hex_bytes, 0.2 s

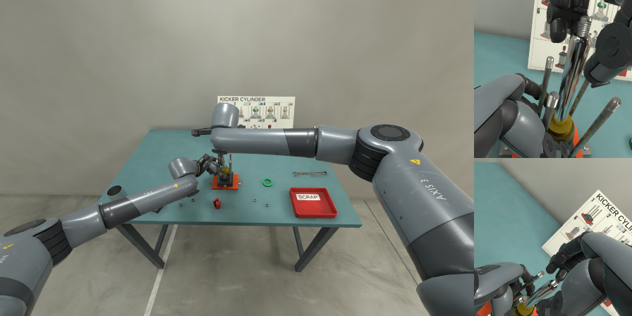R -66 427 523, 0 100 0, -16 0 99, 37, tips 17 20 123, 26 74 125, 6 74 125, -13 40 67. L -61 553 523, 72 70 6, 19 -11 -97, 25, tips 17 -19 124, 26 -76 125, 6 -45 63, -14 -43 56. Base. Head 0 42. Camera 634, 0 67 74, 100 0 0

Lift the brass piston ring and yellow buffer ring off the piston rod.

800800800800800800B3580383B7FE8017CC8018007B3809800800800800800800800800800E47800800800800800800800800800800800800800800800800800
